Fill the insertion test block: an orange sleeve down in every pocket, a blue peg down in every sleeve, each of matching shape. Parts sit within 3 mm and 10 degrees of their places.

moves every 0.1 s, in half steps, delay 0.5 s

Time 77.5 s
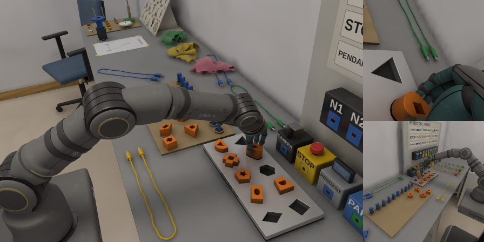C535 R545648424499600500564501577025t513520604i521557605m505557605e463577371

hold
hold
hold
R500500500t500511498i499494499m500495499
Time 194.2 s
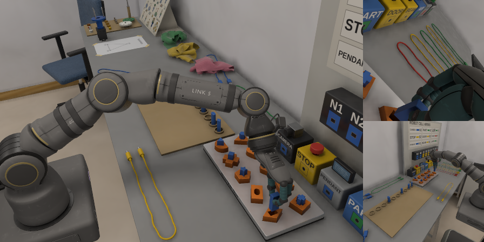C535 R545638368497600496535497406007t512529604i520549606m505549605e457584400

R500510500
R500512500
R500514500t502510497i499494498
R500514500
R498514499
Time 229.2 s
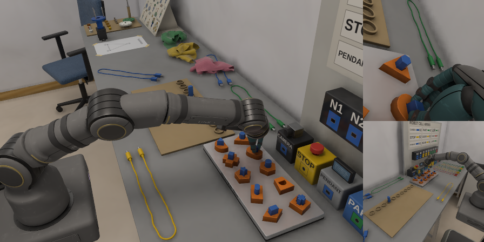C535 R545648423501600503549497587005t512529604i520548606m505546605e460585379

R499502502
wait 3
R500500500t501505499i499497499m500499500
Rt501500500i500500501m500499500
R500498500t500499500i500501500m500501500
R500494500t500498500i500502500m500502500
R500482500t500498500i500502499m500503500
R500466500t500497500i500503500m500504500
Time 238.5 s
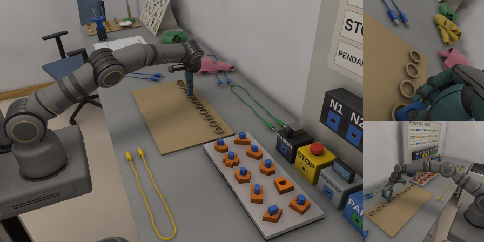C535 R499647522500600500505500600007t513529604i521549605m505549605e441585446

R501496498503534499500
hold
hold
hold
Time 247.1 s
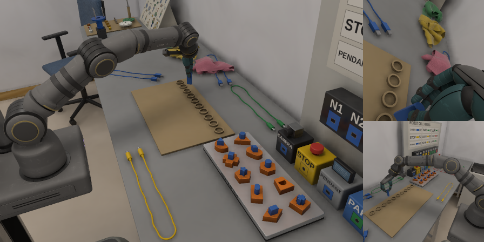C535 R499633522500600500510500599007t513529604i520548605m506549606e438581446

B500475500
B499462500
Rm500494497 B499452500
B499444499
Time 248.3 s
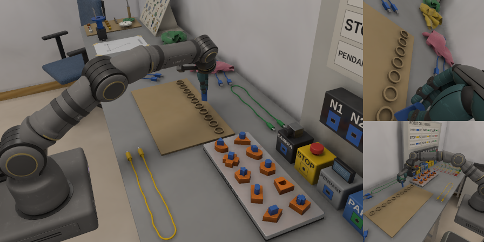C535 R514633482500600500511500599007t513529604i520548605m505549605e453581407

hold
hold
hold
hold
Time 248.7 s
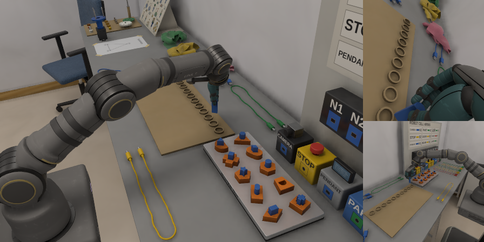C535 R520633465500600500511500599007t513529604i520548605m505549605e459581391

R508498484500514500500
R517498466500530500500
R526498442501552498500i499496498m500493497
R535498424501568498500
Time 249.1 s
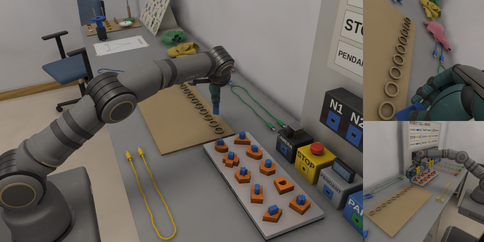C535 R520633465500600500511500599007t513529604i520548605m505549605e459581390

R540498413501578498500
R543498407501582498500
R545498408501584498500
R545498408502584496500
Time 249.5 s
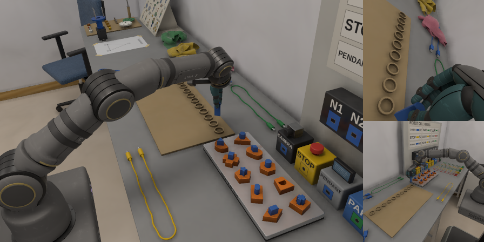C535 R522633461500600500524500597007t513529604i520548605m505549605e457576387

R545498408500584496500
R545498406499584497500
R545498408499586497500
R545496408499586497500
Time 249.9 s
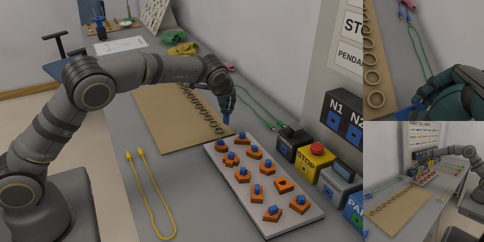C535 R529633446501600500565500576007t513529604i520548605m505549605e450567384

R545496408497586496500
R546496409497584496500
R546498409496584498500
R546498409496584498500
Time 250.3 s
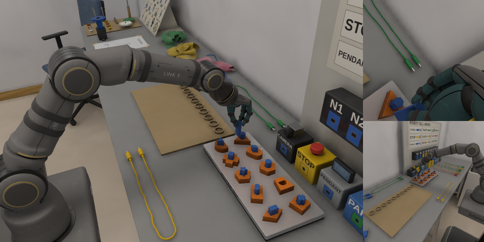C535 R536633431502600500593499537007t513529604i520548605m505549605e444564388

R545500408496586498500
R544500410495586497500
R545500411496584498500
R544502414496580498500
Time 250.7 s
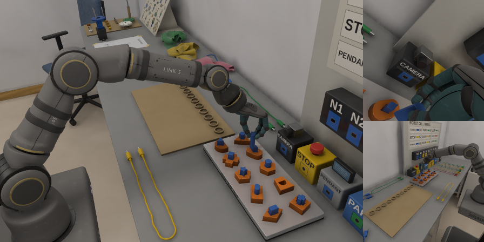C535 R544633416502600499599498489007t513529604i520548605m505549605e444567394

R534514430498566499500
R524526447497548501500
R512524470497528501500
hold
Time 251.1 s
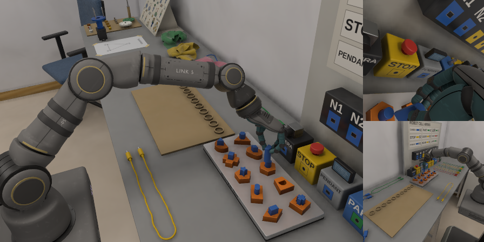C535 R551632401501600496582497443007t513529604i520548605m505549605e451577399

R503504495
hold
hold
hold
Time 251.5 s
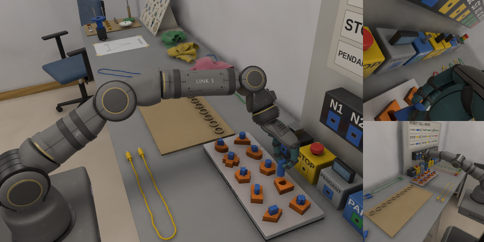C535 R556635391500600495561496420007t513529604i520548605m505549605e461589396

R500502500
R502506501501500503500
R504508502503500504500
R506512501504500506500
R506512501504500506500
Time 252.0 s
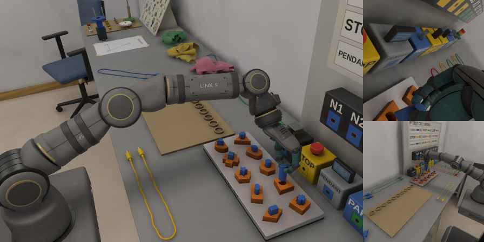C535 R556636390500600494559496419007t513529604i520548605m505549605e462591395

R506512501
R504512502
R500514500
R500512500
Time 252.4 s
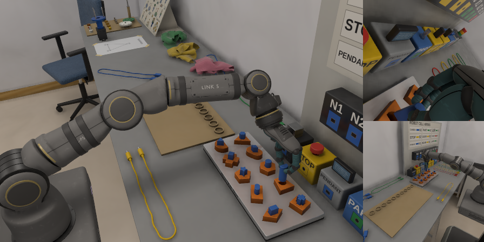C535 R556637391498600495559497419007t513529604i520548605m505549605e463593394

R500512500
R501512498
R501514498
R501514498
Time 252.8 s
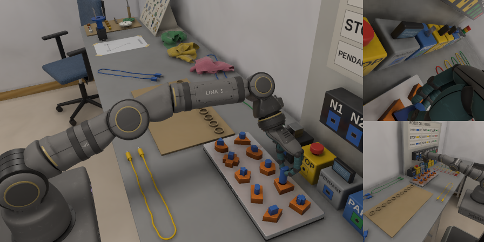C535 R557640391496600496559499419007t513529604i520548605m505549605e465597392

R500514500
R498514499
R498514499
R501512498
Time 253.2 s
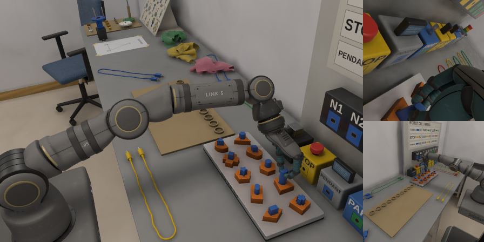C535 R557642391496600496559499419007t513529604i520548605m505549605e465597393

R501512498
R501514498
R500514500
R500510500t501511496i499497499m500492496
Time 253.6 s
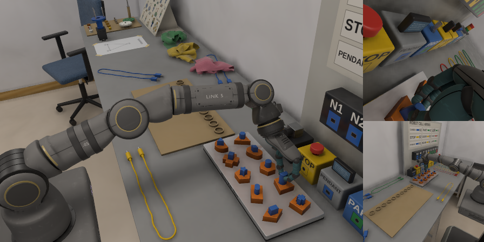C535 R557644391496600496559499419007t513529604i520548605m505549605e465597393

R500506500
hold
hold
hold
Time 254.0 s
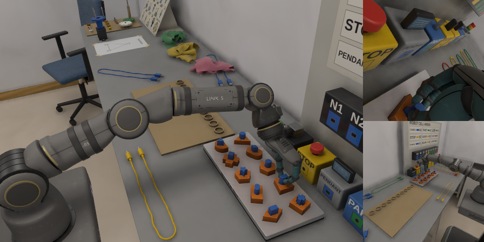C535 R557647391496600496559499419007t513529604i520548605m505549605e465598394

hold
hold
R500502500
hold
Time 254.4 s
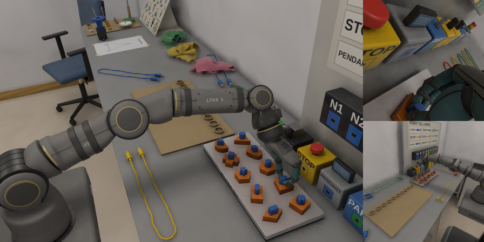C535 R557648391496600496559499419007t513529604i520548605m506548605e465598394

hold
R500500500t500508498i500498500m499494498
Rt500503499i500499500m500498499
R500498500t500499500i500501500m500501500
R500494500t500499500m500501500
R500478500t500498500i500502500m500502500
R498456499t500498500i500503500m500502500
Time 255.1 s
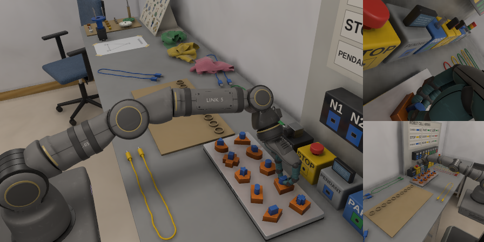C535 R557648391496600496559499419007t513529604i520548605m506548605e465598394

R487422494500498500500t500494500i500506500m500507500
R476400490500492500500t500489500i500512500m500512499
R458404491502478501500t500488500i500513500m500513499
R444426493503464499500m500509500
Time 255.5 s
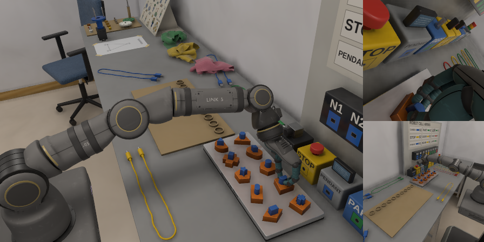C535 R557647391496600496559499419011t513527604i520550605m506550606e465598394

R432446494503452499500
R419456494503442499500
R410460494504432500500m499501500
R403462493504428500500
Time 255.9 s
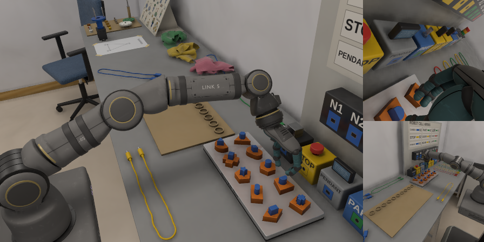C535 R554633390497600496563499422030t513518605i520560605m506561605e460587395

R407464495504430500500i500501500
R422470496504440500500
R440476495504454502500
R466486497502472501500
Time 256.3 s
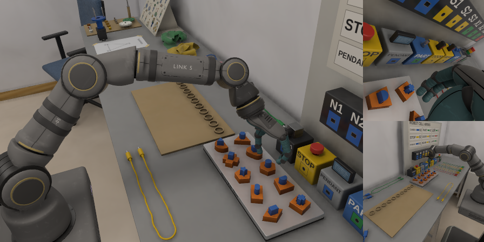C535 R542624390499600497584499445039t513513604i520565605m506565605e442565393

hold
hold
hold
R501500498
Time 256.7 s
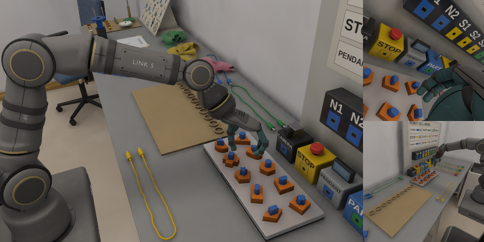C535 R528619389500600499598500478040t513513604i520566605m505566605e427553380

hold
hold
hold
hold
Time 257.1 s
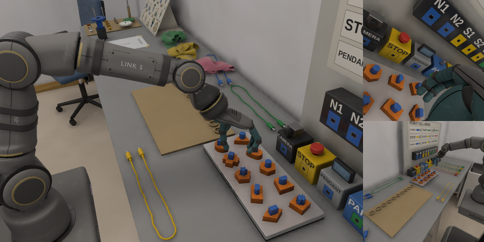C535 R526618389500600500599500484040t513513604i520566605m505566605e425552378

hold
hold
hold
hold
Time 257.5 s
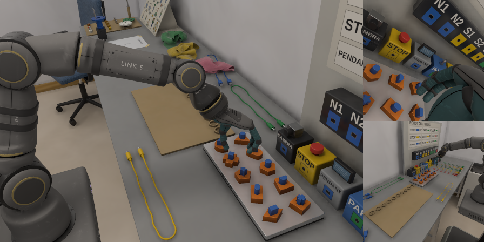C535 R526618389500600500599500484040t513513604i520566605m505566605e425552378

hold
hold
hold
hold
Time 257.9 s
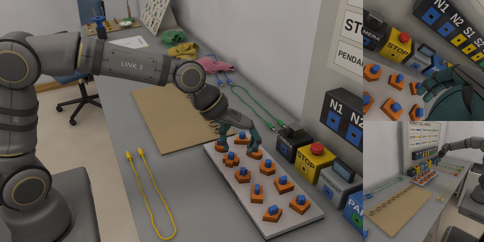C535 R526618389500600500599500484040t513513604i520566605m505566605e425552378

done
